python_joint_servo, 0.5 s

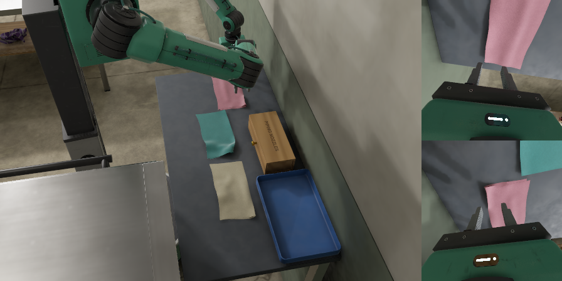R joints 62 5 -106 67 -112 64 -12, 556 35 929, 0 0 -100, -99 11 0, 44. L joints 67 35 -112 82 71 -54 -40, 572 223 933, 1 2 -100, -99 12 -1, 44. Torso joints 942. Base. Camera 54 -1210 2126, 18 63 -75, 96 -28 0
right.servo_j([1.084, 0.086, -1.848, 1.171, -1.946, 1.114, -0.214])
right.gripper.move(0.044)
left.servo_j([1.175, 0.608, -1.949, 1.432, 1.247, -0.945, -0.694])
left.gripper.move(0.044)
torso.move(0.942)
base.move(0.000, 0.000, 0.000)

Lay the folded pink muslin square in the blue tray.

right.servo_j([1.083, 0.080, -1.847, 1.162, -1.944, 1.115, -0.217])
left.servo_j([1.174, 0.609, -1.948, 1.427, 1.250, -0.942, -0.700])
